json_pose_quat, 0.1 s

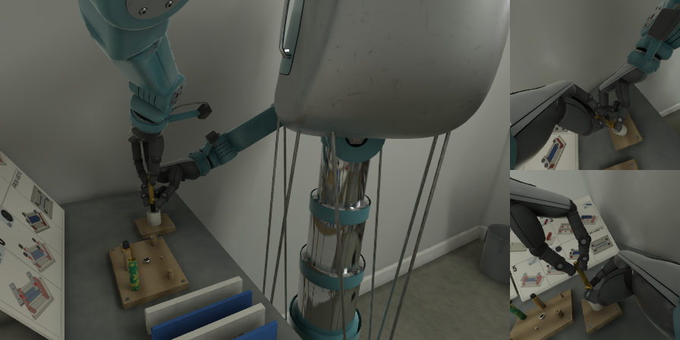R 398 31 861, 5 89 -45, 100 -6 0, 2, tips 15 34 125, 16 60 125, 6 43 74. L 398 38 919, -1 -1 -100, -72 69 0, 3, tips 15 -37 124, 24 -55 125, 6 -54 125. Base. Camera 136 626 1157, 7 -94 -33, -100 -9 3
{"right": {"position": [0.398, 0.031, 0.861], "rotation": [0.358, -0.619, -0.586, -0.380], "gripper": 0.002, "thumb": [0.015, 0.034, 0.125], "index": [0.016, 0.060, 0.125], "middle": [0.006, 0.043, 0.074]}, "left": {"position": [0.398, 0.038, 0.919], "rotation": [0.004, 0.393, -0.920, 0.002], "gripper": 0.003, "thumb": [0.015, -0.037, 0.124], "index": [0.024, -0.055, 0.125], "middle": [0.006, -0.054, 0.125]}, "base": [0.000, 0.000, 0.000]}

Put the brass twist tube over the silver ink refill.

{"right": {"position": [0.399, 0.030, 0.861], "gripper": 0.001, "thumb": [0.015, 0.034, 0.124], "index": [0.016, 0.056, 0.125], "middle": [0.006, 0.043, 0.073]}, "left": {"position": [0.397, 0.037, 0.919], "rotation": [0.001, 0.496, -0.868, -0.002], "gripper": 0.007, "thumb": [0.015, -0.034, 0.124], "index": [0.024, -0.057, 0.125], "middle": [0.006, -0.057, 0.125]}}
